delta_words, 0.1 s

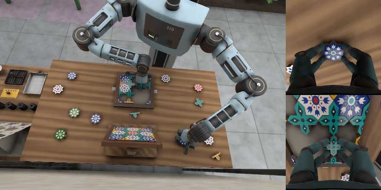R 56 868 473, 0 100 0, 2 0 100, 20, tips 19 -17 131, 19 19 131, -19 19 131, -19 -18 131. L 299 880 138, 0 100 0, -88 0 47, 39, tips 19 28 131, 19 -27 131, -19 -28 131, -19 28 131. Base. Camera 897, 7 91 42, 100 -8 0

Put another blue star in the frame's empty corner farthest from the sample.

R left 3 up 18 near 3 open 13t500489500i500510500m500510500r500489500 L right 0 close 15t500490497i500517495m500516495r500484495 B500500500
